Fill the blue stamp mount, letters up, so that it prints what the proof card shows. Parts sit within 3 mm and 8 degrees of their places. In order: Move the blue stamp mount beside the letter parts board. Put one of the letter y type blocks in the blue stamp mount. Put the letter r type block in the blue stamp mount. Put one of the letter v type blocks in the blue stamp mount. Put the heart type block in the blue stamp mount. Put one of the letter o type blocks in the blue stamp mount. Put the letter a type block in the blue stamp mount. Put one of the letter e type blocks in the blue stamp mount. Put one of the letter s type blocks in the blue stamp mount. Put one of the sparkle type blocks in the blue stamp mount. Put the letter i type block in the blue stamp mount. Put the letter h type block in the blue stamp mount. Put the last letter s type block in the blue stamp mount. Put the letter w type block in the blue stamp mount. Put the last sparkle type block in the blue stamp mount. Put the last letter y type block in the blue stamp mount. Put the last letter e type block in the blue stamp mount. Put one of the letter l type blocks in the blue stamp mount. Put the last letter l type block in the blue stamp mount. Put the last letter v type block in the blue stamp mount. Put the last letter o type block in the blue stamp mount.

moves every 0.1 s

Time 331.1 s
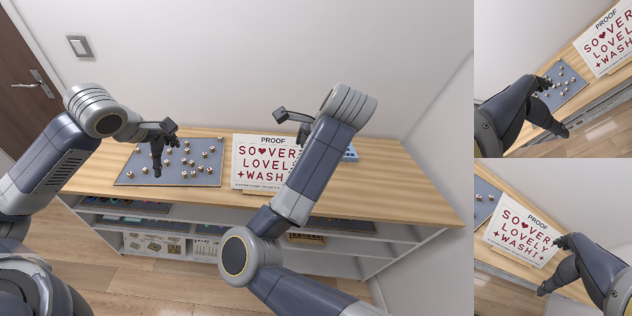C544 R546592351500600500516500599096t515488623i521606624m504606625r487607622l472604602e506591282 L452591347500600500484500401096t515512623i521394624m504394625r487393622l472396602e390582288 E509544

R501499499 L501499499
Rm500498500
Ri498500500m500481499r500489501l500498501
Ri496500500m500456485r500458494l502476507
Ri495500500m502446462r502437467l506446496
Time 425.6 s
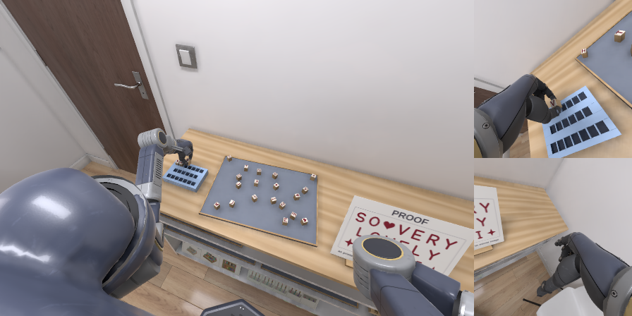C547 R634610235500600500598500519072t515488623i515606624m506544575r490540566l478539560e567600273 L447655391500600500464500407005t515466624i515437625m506456564r490458558l478459552e441627294 E532547

L500503498
L500507498500499500500
L500509498
L501508498
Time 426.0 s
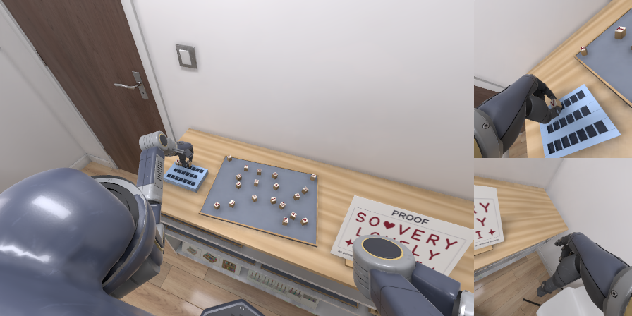C547 R634610235500600500598500519072t515488623i515606624m506544575r490540566l478539560e567600273 L447658391500600500464500407005t515466624i515437625m506456564r490458558l478459552e442627293 E532547

L501508498
L500507499
L500505499
L500504499
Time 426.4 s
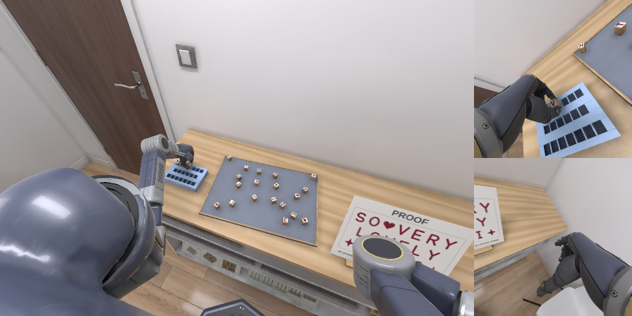C547 R634610235500600500598500519072t515488623i515606624m506544575r490540566l478539560e567600273 L447662390500600500464500407005t515466624i515437625m506456564r490458558l478459552e442628293 E532547

L500504499
L500503499
hold
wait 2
Lt500496499i500503499
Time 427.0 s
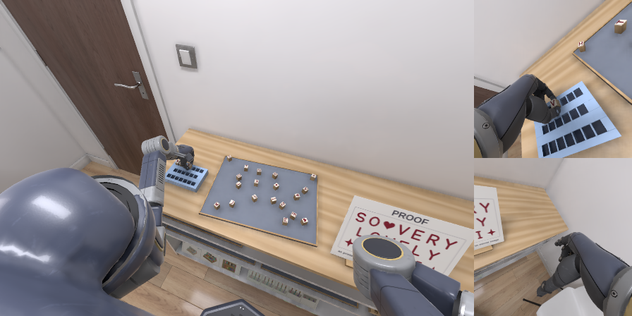C547 R634610235500600500598500519072t515488623i515606624m506544575r490540566l478539560e567600273 L447663391500600500464500407005t515466624i515437625m506456564r490458558l478459552e443628292 E532547

Lt499500500i500501500
Lt500502500i500499500
Lt500503500i500497500
hold
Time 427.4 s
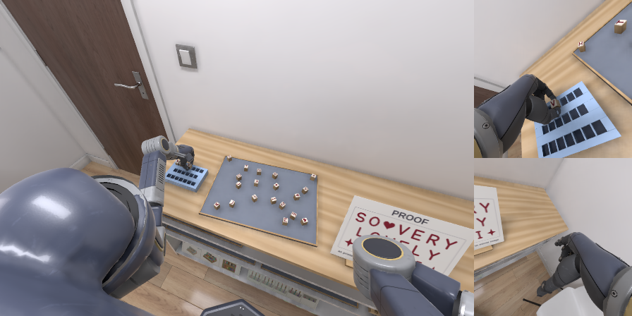C547 R634610235500600500598500519072t515488623i515606624m506544575r490540566l478539560e567600273 L447663390500600500464500407008t515468624i515436625m506455564r490458558l478459552e443628292 E532547

Lt500502500
Lt500503500i500501500m500499503r500500502l500501503
Li500501500m500499504
L500494499i500500501m500500505r500501506
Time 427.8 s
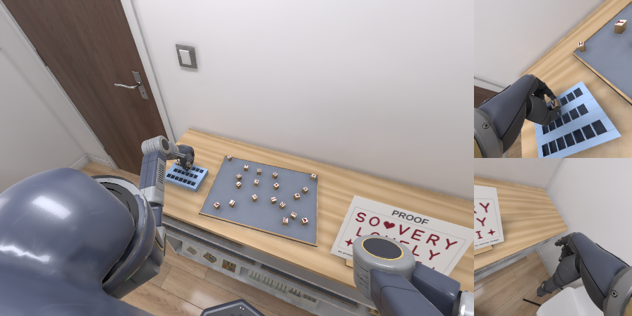C547 R634610235500600500598500519072t515488623i515606624m506544575r490540566l478539560e567600273 L447663391500600500464500407012t515471624i515434625m506455567r490459560l478460554e443628292 E532547

L500484499i500499500m500503505l500500502
L509479494500505500500m500502504r500501505
L524482486500515500500m500501504r500500502l500500502
L537489478500523500500r500500502
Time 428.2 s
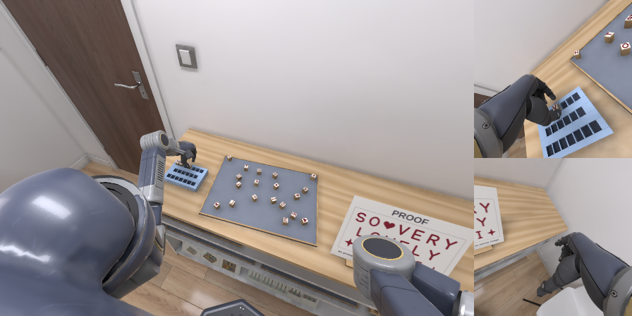C547 R634610235500600500598500519072t515488623i515606624m506544575r490540566l478539560e567600273 L452656388500600500455500411011t515472624i515434625m507457572r490460565l478460556e443628293 E532547

L545495474500528500500m500499502r500500501l500500502e501502496
L548498473500531499500
L548500473500531499500l501500501
L548500473500531500500
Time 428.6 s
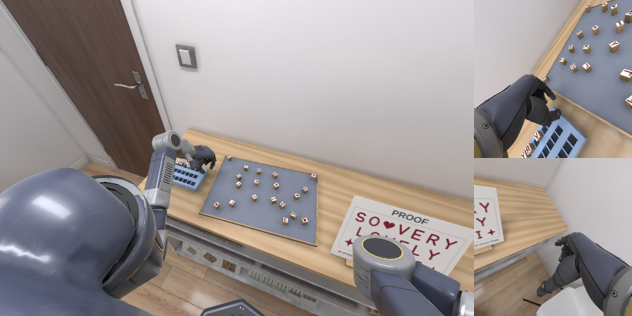C547 R634610235500600500598500519072t515488623i515606624m506544575r490540566l478539560e567600273 L472655377500600500421500439012t515472624i515433625m507456574r490460566l478460558e444628291 E532547

L548500473500531500500l501501501
L548500473500531499500
L547500473500530499500
L547500473500530500500
